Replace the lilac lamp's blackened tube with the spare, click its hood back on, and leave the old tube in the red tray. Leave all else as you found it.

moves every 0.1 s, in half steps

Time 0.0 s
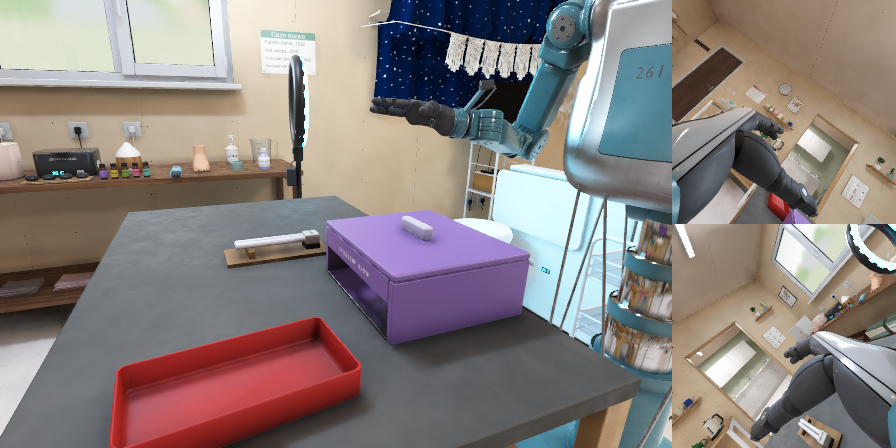C518 R536501447431491428429490570096t515488623i521606624m504606625e636522514 L615512343409488540533536587096t515512623i521394624m504394625e732519366

hold
B503497499
B511489496
B521479492
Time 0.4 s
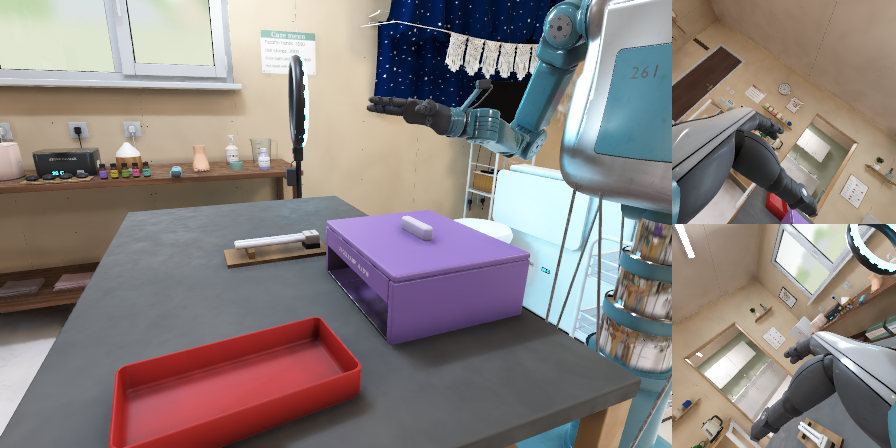C518 R533500450430491429430489570096t515488623i521606624m504606625e634522515 L611511344409488540534536587096t515512623i521394624m504394625e730519367

B531469488
B538462485
B541459484
B541459485
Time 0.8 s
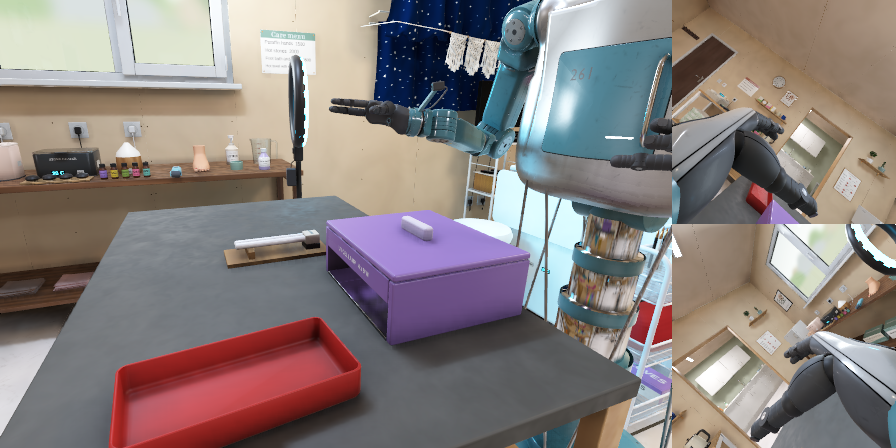C518 R511501464427491432433490573096t515488623i521606624m504606625e617522524 L584512355411488544538536585096t515512623i521394624m504394625e706519371

B538462486
B532468487
B524476490
B514486494
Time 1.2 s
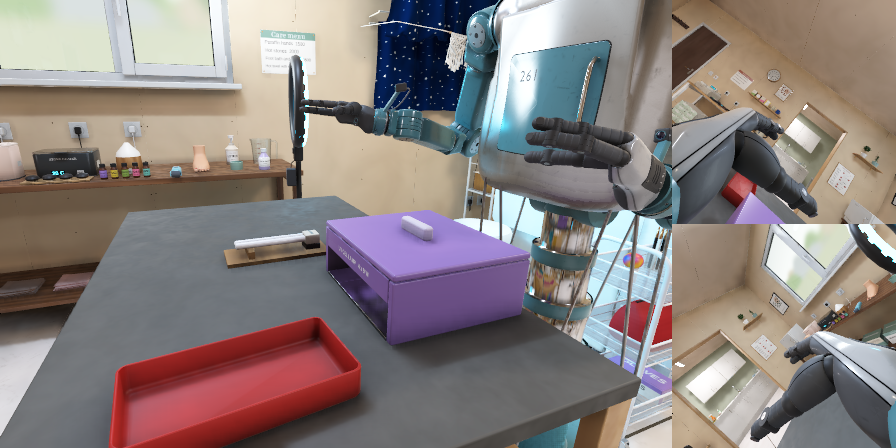C518 R495501476425492435435490576096t515488623i521606624m504606625e602522533 L564512365413488547541536584096t515512623i521394624m504394625e685519377

hold
hold
hold
hold
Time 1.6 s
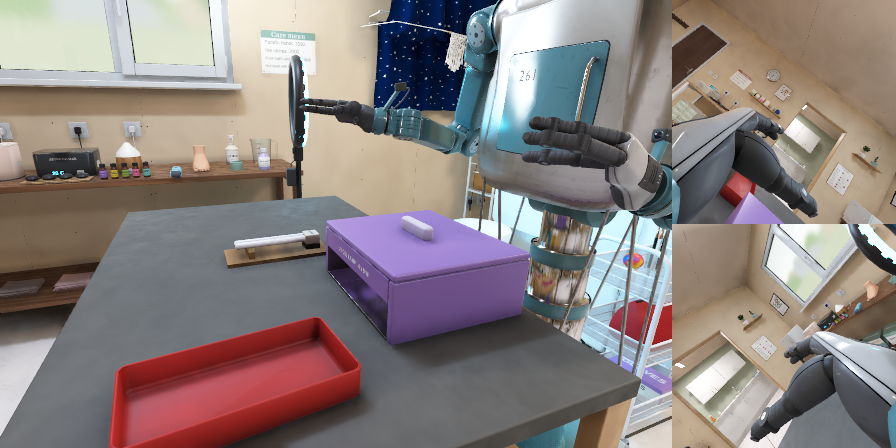C518 R496501476425491435435489576096t515488623i521606624m504606625e601522533 L564512364413488547541536584096t515512623i521394624m504394625e683519377

hold
hold
hold
hold
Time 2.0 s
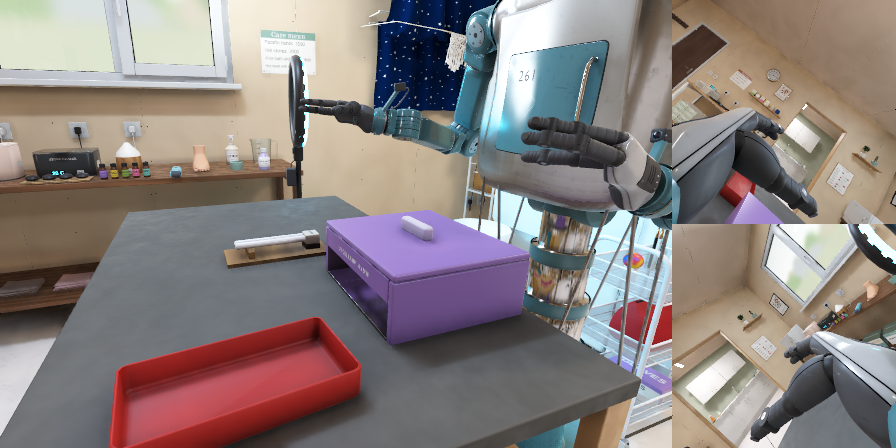C518 R495501476425491435436490576096t515488623i521606624m504606625e601522533 L564512364413488547541536584096t515512623i521394624m504394625e683519377

Li499500500m500513500
Li496500500m500539491
Li495500500m501557468
Li495500500m502548453
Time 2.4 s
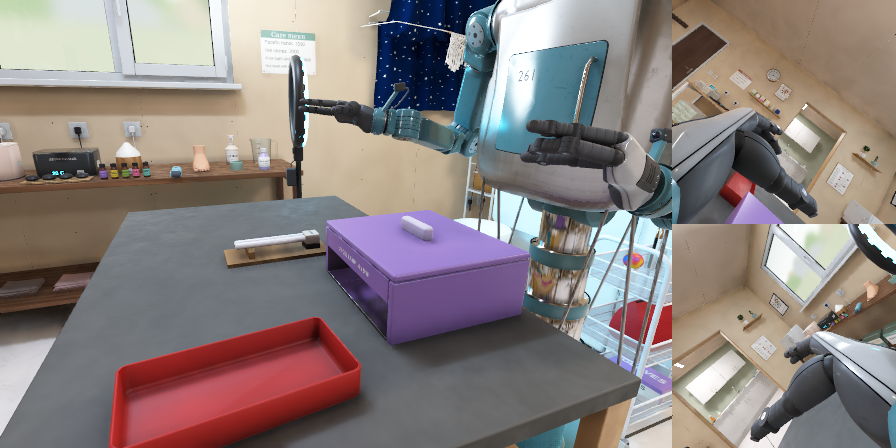C518 R495501476425491435436490576096t515488623i521606624m504606625e601522533 L564512365413488547541536584078t515512623i517395624m505443607e683519377

Lm502525459
hold
Lm500501492
hold
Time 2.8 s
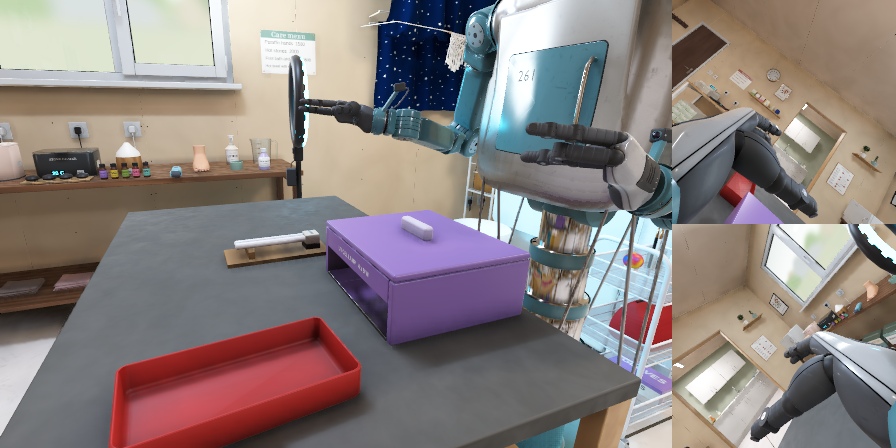C518 R495501476425491435436490576096t515488623i521606624m504606625e601522533 L564512365413488547541536584071t515512623i515395624m506457575e683519377

Lm500500499
hold
R502502494504498502500 L500500498496502500500t500499500
R506504488510494506500t500501500i500499500 L498498496490504500500t500498501i500502501
R509506478518490509500m500499500 L496498492480508499500
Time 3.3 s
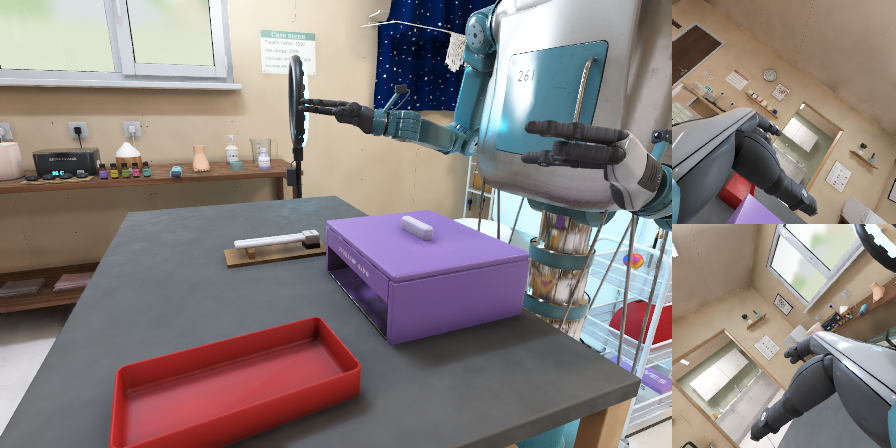C518 R496501474427493432434484573096t515489623i521605624m504606625e601522534 L564512364414490550543540581070t515511623i515395624m506457574e683518375

R513508468524486513500 L496496488472510499500t500497501i500503501
R517510461529484515500 L496494486468512499500
R517512461529482515500m500499500 L496494486466514499500t500496501i500502501
R517512461529482515500m500499500 L494496486466514499500t500496501i500504501
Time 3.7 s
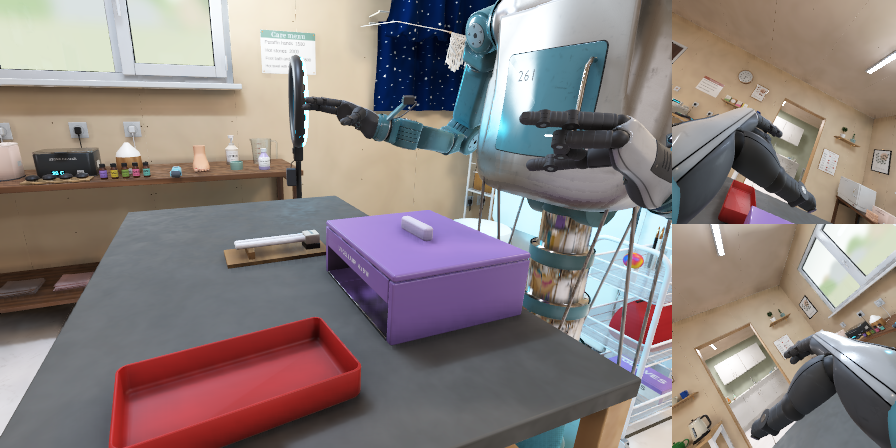C518 R500504466436500424429463560096t515489623i521605624m504605625e600520536 L563511362419504558550557566065t515507624i515398625m506457574e683515362

R517510459531482517500t500501501i500499501m500498500 L494496486466514499500t500497500
R517508459531482517500m500499500 L494494486466512499500t500495501i500505501
R515510461531482517500m500499500 L496494486466512497500t500484502i500513502m500500497
R517510459531482515500 L494494488466514497500t500498500i500497499m500499500
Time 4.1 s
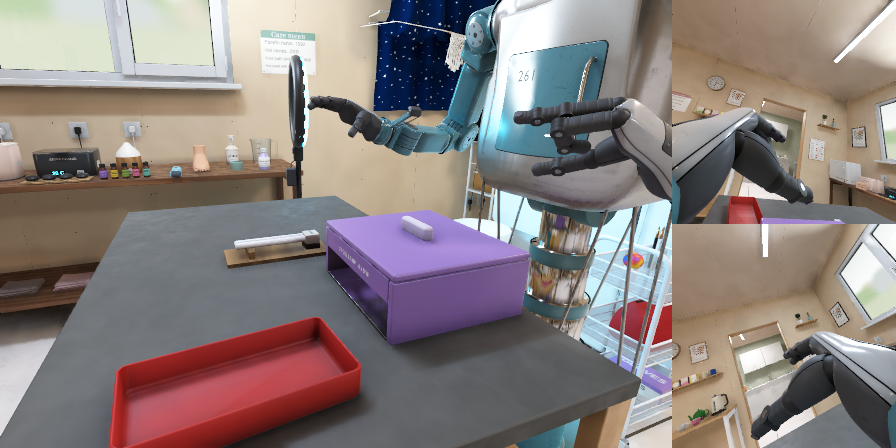C518 R504506457445510417428443540096t515490624i521604625m504604625e596518539 L562511359425520563556570545048t515498626i515413628m506457573e681510348

R517510459531482515500t500502501i500498501 L494496488466514499500t500500499i500493498m500500501
R517508459531482517500t500501500i500499500m500499500 L494496488466514499500
R517510459531482517500t500501500 L496494488466512499500t500500499i500493498
R517510459529480515500t500505501i500498500m500498500 L496494490466512499500i500495498
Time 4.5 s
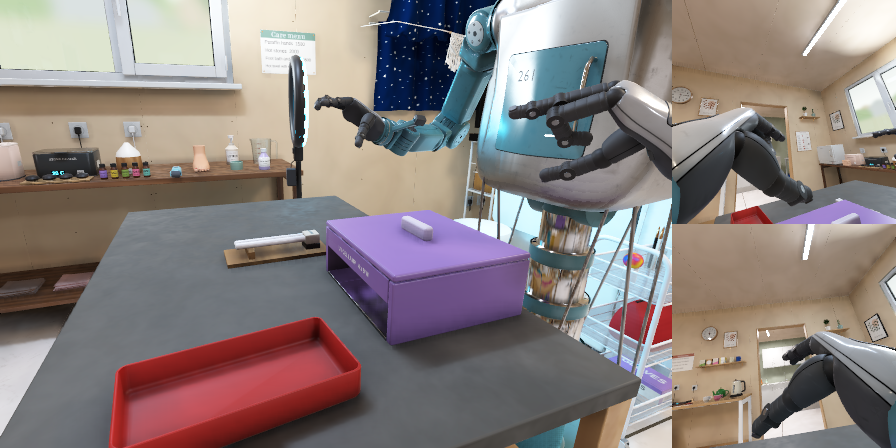C518 R508509448454523414432428517095t515491624i521599626m504603625e591516541 L561510357431537562560577521053t515500625i515407627m506457575e677502335

R517510459529482515500t500501500i500502499 L494494488466514499500t500497500i500498498
R517508459531482517500t500505501i500503499 L494496488466514499500t500490500i500502500m500500499
R519508457531482517500t500510502i500499500m500496500 L494496488466514497500t500499500i500494498
R519506457531482515500t500500501i500505498m500499500 L494496490466512497500t500498500i500498499
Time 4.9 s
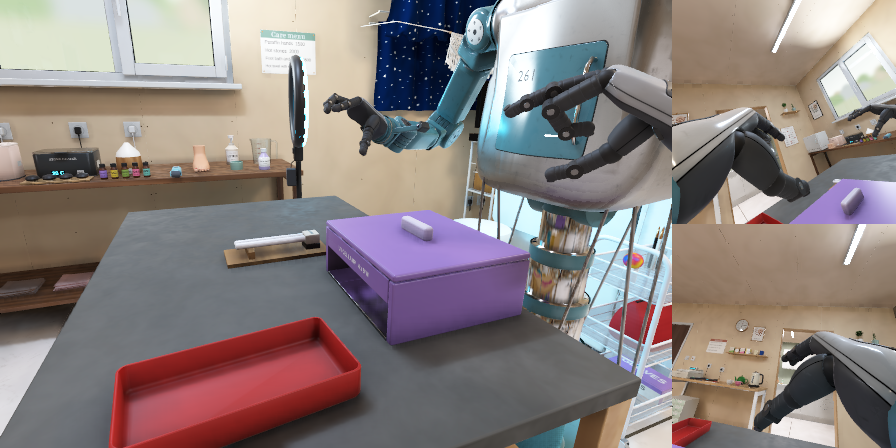C518 R512512440462537415441420492083t515499626i521595627m504600625e586516541 L560510354438553558562579495049t515495625i515405626m506457574e673492325

R517506455529482515500t500505501i500501500m500497500 L494494490466512499500t500499500i500502499
R519508457529482517500t500493498i500508498m500501500 L496494490466514499500t500499500i500506500
R517510459531482515500t500499500i500505499m500498500 L496496490466514499500t500488500i500509501m500500499
R517510459531482515500t500508501i500497500m500495500 L494496490466514499500t500499500i500500499m500500501e479456475
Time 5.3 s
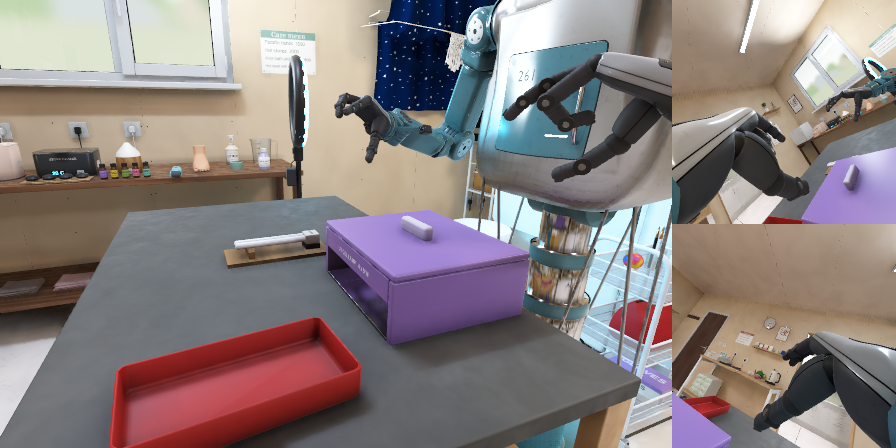C518 R516514431467550420453418467089t515496625i521600626m504599625e591524529 L559510352443567549561574470041t515490625i515411626m506457573e669482318

R517510457531482515500t500498499i500499499m500499500 L494496492466514499500t500497499i500503499m500500501
R519510455531482517500t500503500i500499500m500498500 L494494492466512499500t500498500i500500499m500500501
R519510455531482517500t500494498i500503499m500502500 L496496492466512497500t500484498i500513500m500500497
R519508457531482515500i500501500 L496496492466514497500t500499500i500503500m500499500
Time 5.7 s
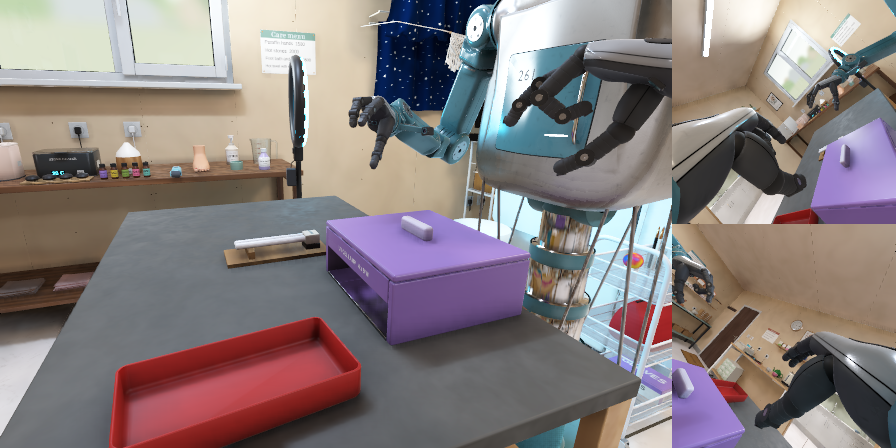C518 R520516422470563429469423444085t515498625i521599626m504597625e585526523 L558509349449578535558562447030t515482624i515417626m506457573e664472313

R519508457531482515500t500497499i500499499m500501500 L494496492466514499500t499500500i500505500m500500501
R519508455529482515500 L494496492466514499500t500499500i500504500m500500501
R519508455529482517500m500499500 L496496492466514499500t500499500i500503500m500500501
R521510455531482517500t500501500e463502459 L496498490466512499500t500497500i500504500
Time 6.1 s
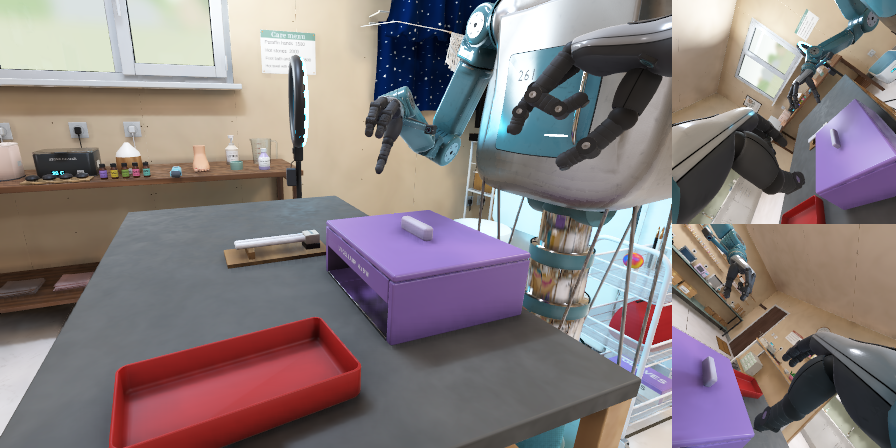C518 R523519413470574440486434426087t515496624i521597625m504598625e577526516 L557509347452585520551546428029t515483624i516421625m506456574e661467311

R521510457531482515500i500499500 L496498492468512499500t501486498i501515498m500500498
R521510455531484515500 L496498492466514497500t500500501i500501500m500500499
R519510455531484515500t500501500i500498500 L496498492466514497500t501488498i501512498m500500498
R519510455529482515500i500499500m500499500 L496498492466514499500t499504501i499497501m500500501
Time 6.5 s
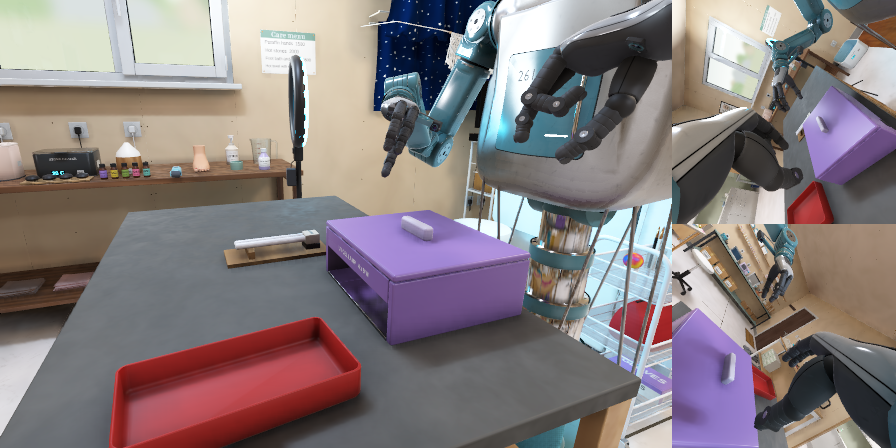C518 R527521404468583454502452412085t515497624i521596625m504597625e569525507 L556509345454589503544526414017t516475624i516430625m506456573e657469311

R519510455529482517500 L496498492466512499500t500501500i499500500
R521510455531482517500t500501500m500499500 L496498492466512499500i499497501
R521512455531482515500i500499500 L496498492470512499500t500501500
R521512455531482515500t500501500m500498500 L496498494478510499500i500501500
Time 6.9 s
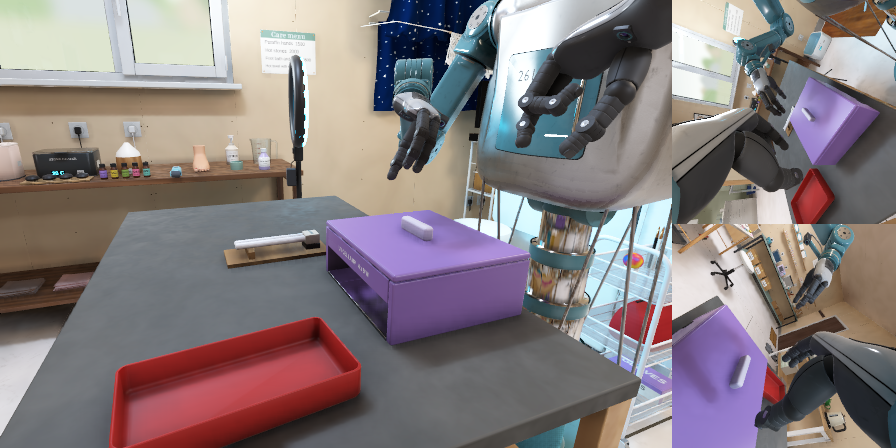C518 R532524395462587468519473406083t515498624i521595625m504596625e560522496 L555508342454588487536505407021t515478624i515428625m506456574e653471310

R523510455529482515500m500499500e450466450 L498500496486506498500
R521510457529482515500t500501500m500498500e452462450 L500500498492502500500
R517510461527484515500m500499500e466468447
R515508469520488511500
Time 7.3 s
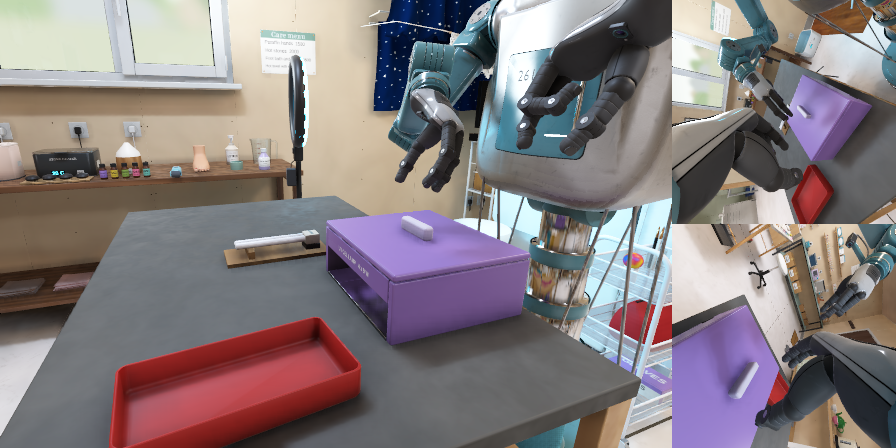C518 R535526387455587480532495405081t515499624i521595625m504595625e552515484 L555508342454587483535500406020t515478624i515429625m506456574e652472310

R509506480512492506500
R504502490506496502500
R502500498
hold
R500502500500500500500
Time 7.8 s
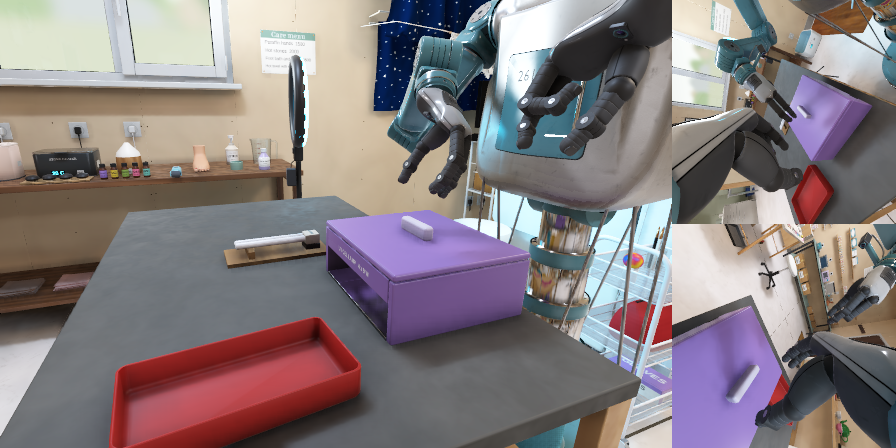C518 R536527386454587483535500406081t515499624i521595625m504595625e550513480 L555508342454587483535500406020t515478624i515429625m506456574e652472310

hold
R500500500
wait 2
R500500500
R500508500
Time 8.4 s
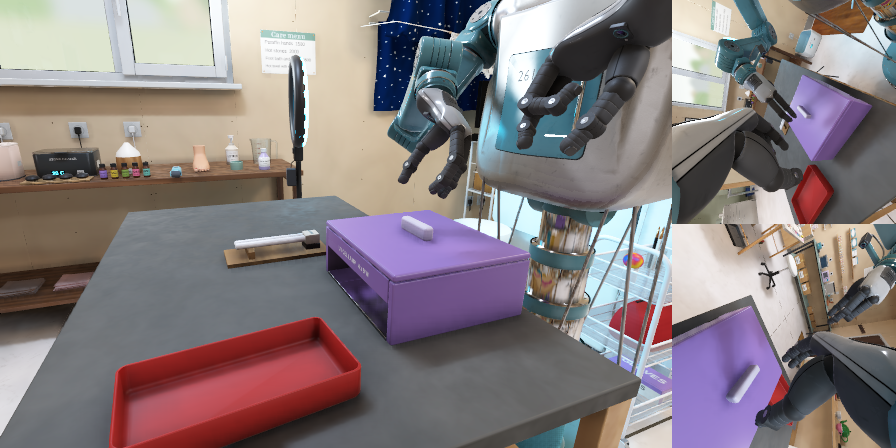C518 R536527386454587483535500406081t515499624i521595625m504595625e550513480 L555508342454587483535500406020t515478624i515429625m506456574e652472310

R500522500
R500540502
R498556504
R498558504
